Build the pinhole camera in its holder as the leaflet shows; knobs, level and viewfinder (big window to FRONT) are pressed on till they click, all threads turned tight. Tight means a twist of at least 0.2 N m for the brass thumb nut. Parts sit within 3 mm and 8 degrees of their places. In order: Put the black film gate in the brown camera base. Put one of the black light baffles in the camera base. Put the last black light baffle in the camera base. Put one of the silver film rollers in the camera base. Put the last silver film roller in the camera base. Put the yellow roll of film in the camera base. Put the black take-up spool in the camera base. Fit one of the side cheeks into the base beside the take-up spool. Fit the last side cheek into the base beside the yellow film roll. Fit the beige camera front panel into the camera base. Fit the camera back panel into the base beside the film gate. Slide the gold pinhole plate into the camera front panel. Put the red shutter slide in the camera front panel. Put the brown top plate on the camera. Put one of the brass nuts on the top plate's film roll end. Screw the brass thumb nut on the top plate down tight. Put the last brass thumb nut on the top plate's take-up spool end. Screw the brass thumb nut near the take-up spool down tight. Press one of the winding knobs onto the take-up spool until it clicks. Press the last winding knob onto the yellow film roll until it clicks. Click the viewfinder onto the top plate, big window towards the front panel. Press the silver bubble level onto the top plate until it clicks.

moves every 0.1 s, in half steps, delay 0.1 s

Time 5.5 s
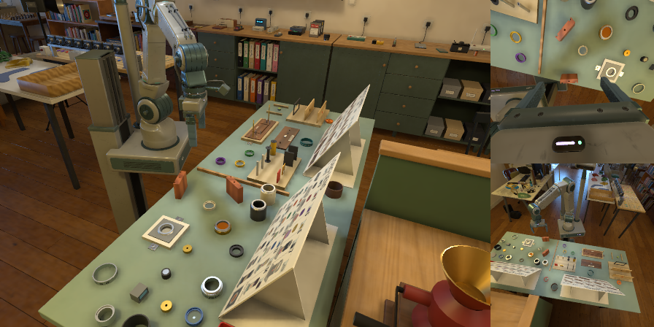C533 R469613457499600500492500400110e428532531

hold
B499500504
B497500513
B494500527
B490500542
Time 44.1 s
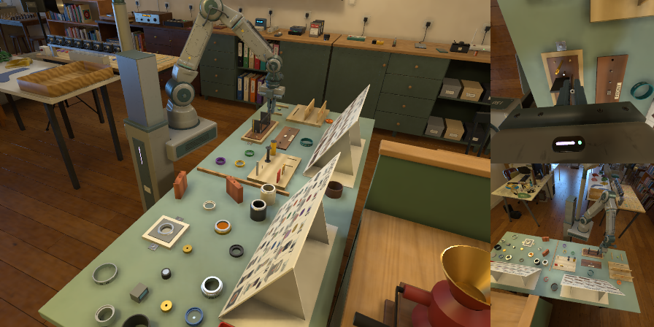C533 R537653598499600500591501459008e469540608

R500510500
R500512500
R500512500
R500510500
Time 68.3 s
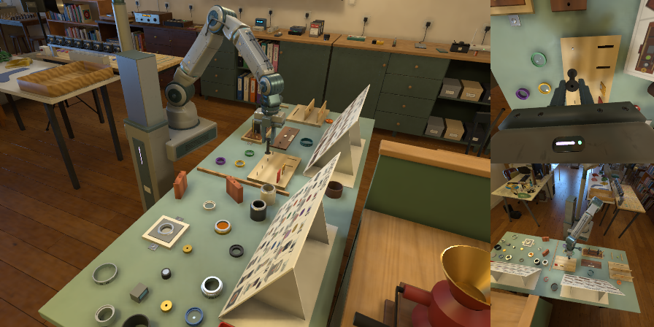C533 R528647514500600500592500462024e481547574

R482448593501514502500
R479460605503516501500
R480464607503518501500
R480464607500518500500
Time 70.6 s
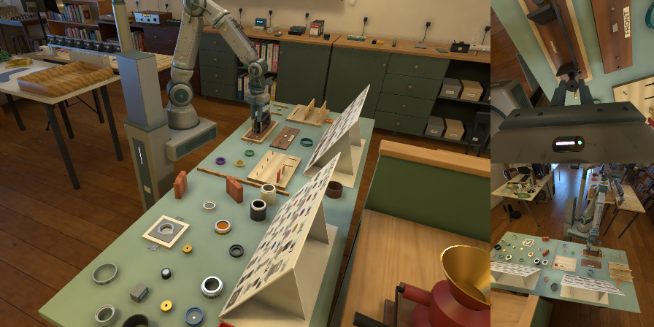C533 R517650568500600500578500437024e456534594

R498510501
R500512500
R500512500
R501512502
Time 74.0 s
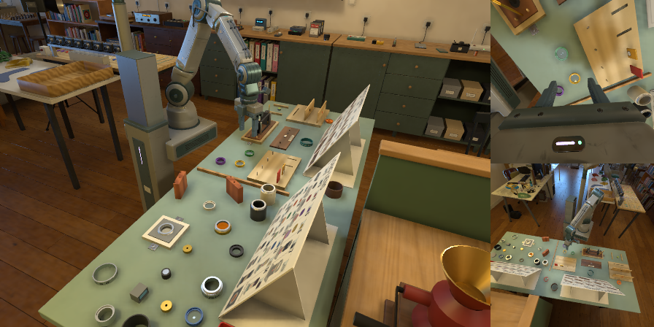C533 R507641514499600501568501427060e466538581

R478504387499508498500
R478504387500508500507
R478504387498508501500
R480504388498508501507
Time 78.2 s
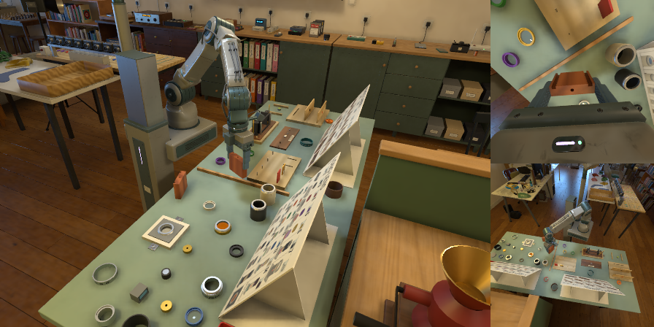C533 R499646476500600500564500423077e480554554

R518472606502484499500
R518472606503484501500
R519472603503484501500
R518472606500486500500
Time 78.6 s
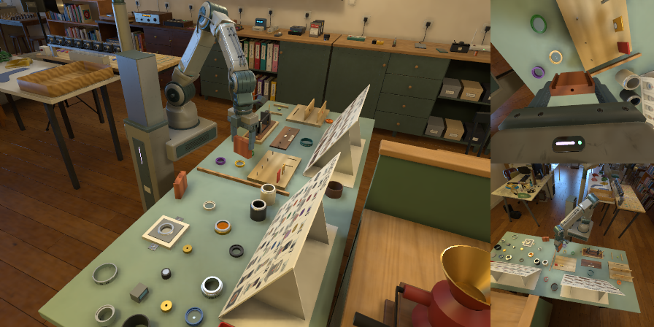C533 R503640497499600500572500431077e472543570

R518472606500486500500
R518472606500484500500
R520472605503484501500
R518472606503484501500
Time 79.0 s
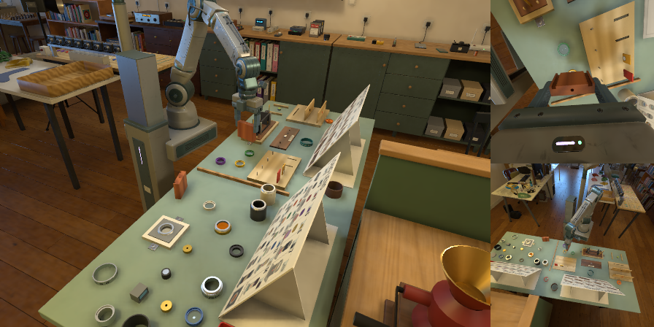C533 R507635519500600499580500439077e460536582

R518472606502484499500
R518474606500484500500
R518478606500484500500
R518486606501484502500
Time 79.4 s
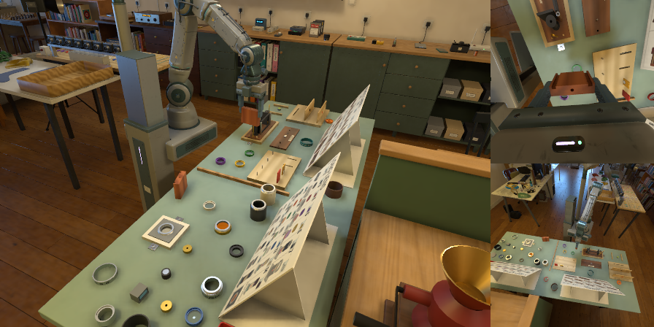C533 R511629541500600500586500449077e447532587

R516502594503486501500
R514522576502490499500
R509536545502494499500
R503536520
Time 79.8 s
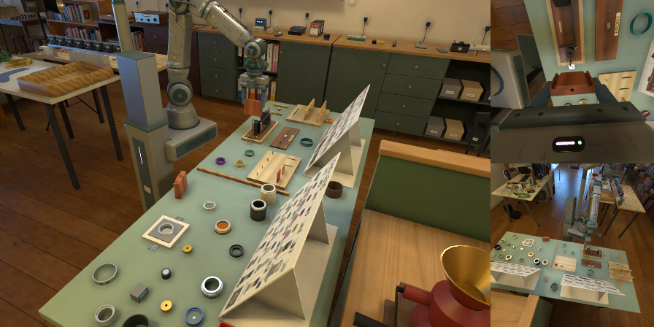C533 R514629560499600500590501457077e442531589

R501524504
hold
hold
hold
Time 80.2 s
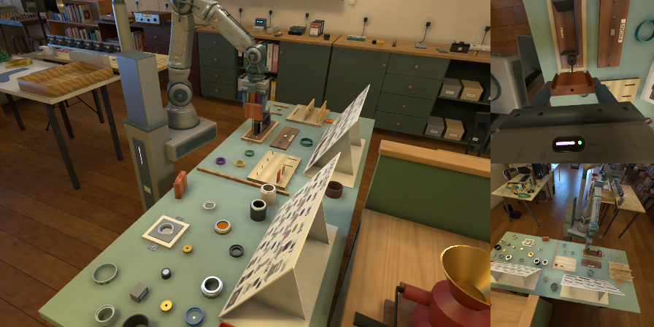C533 R515635562499600500591501458077e445531590

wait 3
R500502500
R500506500498498501500
R500508500
R500510500
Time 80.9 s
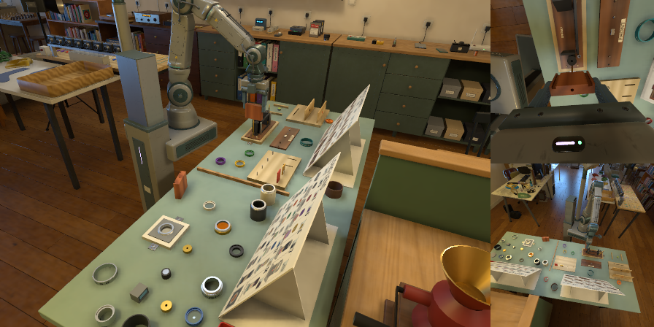C533 R515635562499600500591501459077e445531590

R500510500
R500508500
R500506500
R500506500
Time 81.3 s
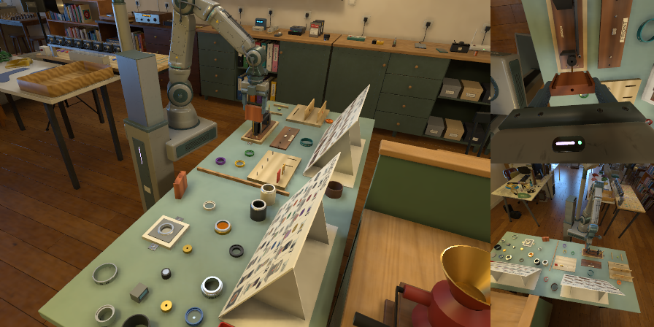C533 R515637562499600500591501459077e446532590

hold
R500502500
hold
hold
R500518500
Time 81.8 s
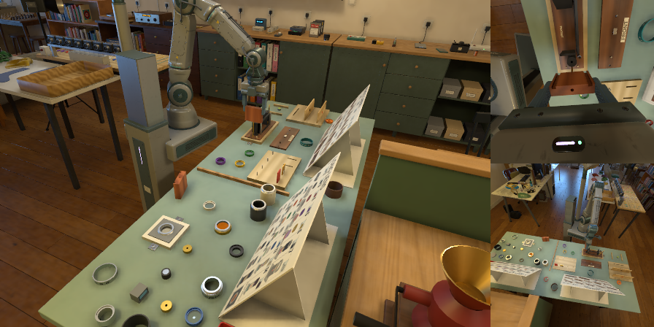C533 R515638562499600500591501459077e447532590

R498538501
R500550500
R499552498
R499554498
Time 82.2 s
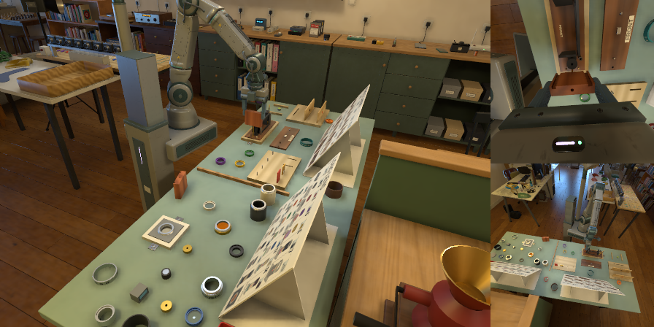C533 R515644562499600500591501459077e451533591

R500552500
R500542500
R500530500
R499520498
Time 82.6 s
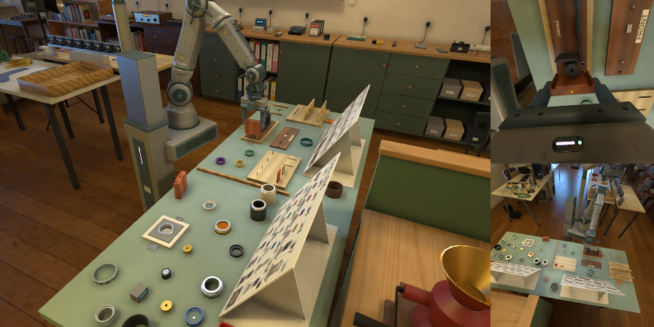C533 R514655562499600500591501459077e459535592

R500516500
hold
R500502500
hold
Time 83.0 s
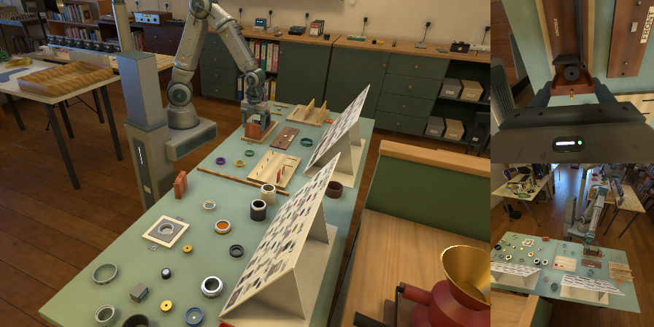C533 R515658562499600500591501459077e462536592

hold
R500500500498500501510
hold
hold
hold
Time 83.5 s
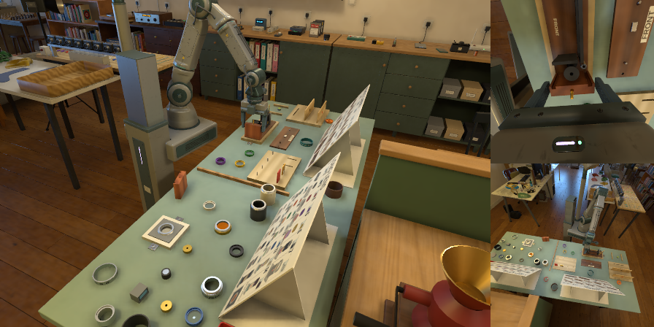C533 R515658562499600499591501459087e462536592

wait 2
R500476500
R497454499502502499500
R489448487501506497500
R480458467500512500500
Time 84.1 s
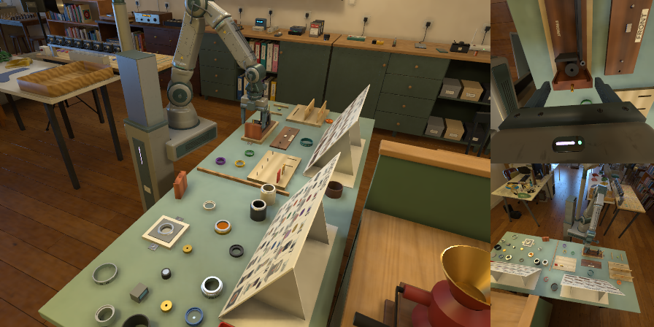C533 R514652562499600500591501458087e458535592

R465474442500520500500
R449490420500530500500
R439498409500534500500
R438500407500534500500
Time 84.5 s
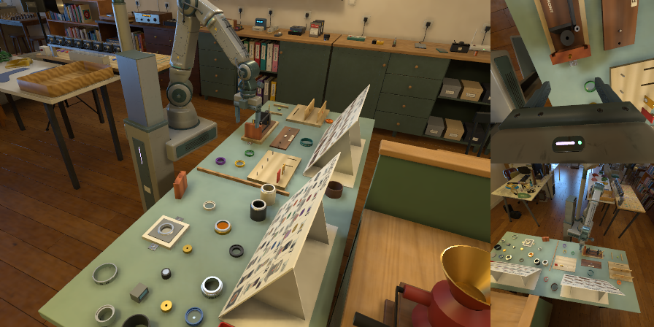C533 R506648549499600500583500444087e451533589

R441502408500534500500
R438502407498534501503
R439502405498534501500
R440500407498536501500
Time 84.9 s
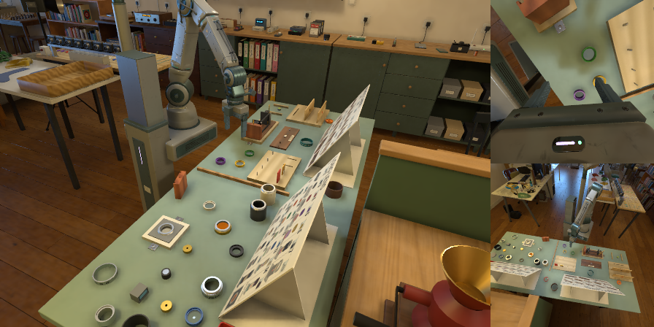C533 R493648530500600500567500426091e451533584

R438502407500536500500
R438502407500534500500
R437500405500534500500e539520461
R440500407498534501500
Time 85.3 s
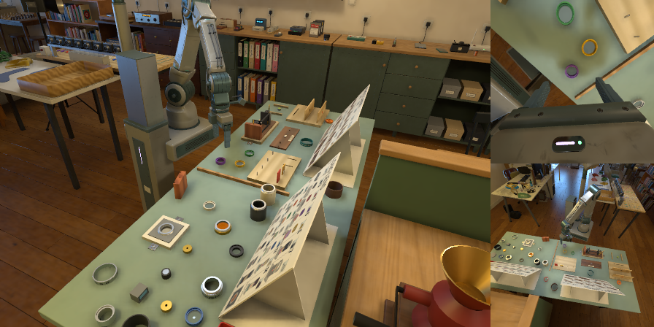C533 R480648511500600500546500411090e457535578

R441502408498534501503
R438502407500534500500
R438502407500534500500
R438500407500534500500
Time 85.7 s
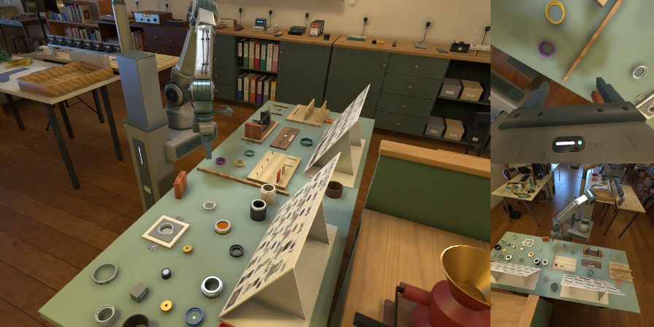C533 R468648492500600501523501403093e464540567

R439500409498534501500
R439502409498534501500
R443506414500532500500
R450508422500530500503e507544430
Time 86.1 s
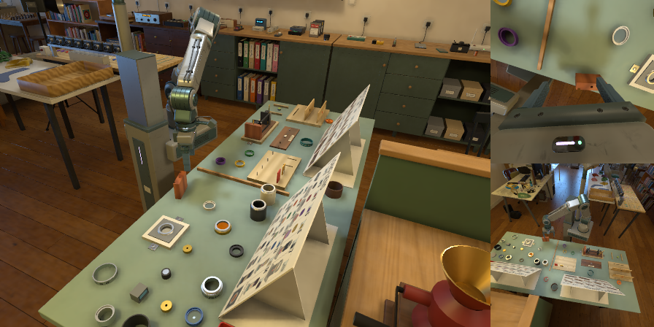C533 R455649473500600501498501400093e468548552

R465518447500520500500e508536449
R483524474498510501500
R495520491
hold
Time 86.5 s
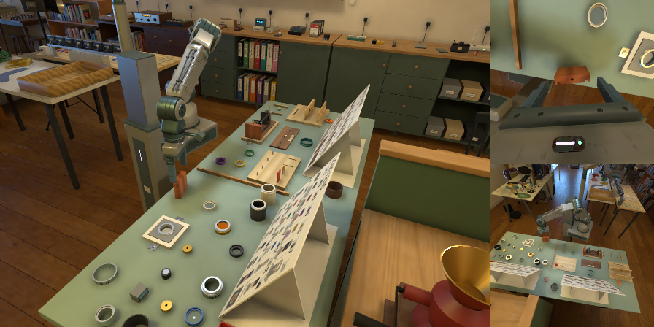C533 R449652464500600501486501401096e469555541

hold
hold
hold
R501520502
R501540502501500497500
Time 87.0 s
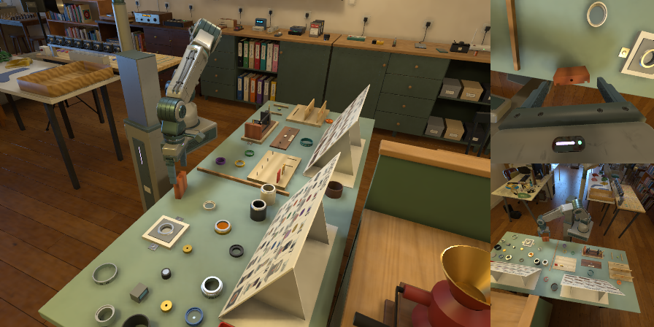C533 R449653464499600500486500401096e469556540

R501548502
R500542500500500500500
R501526502
hold
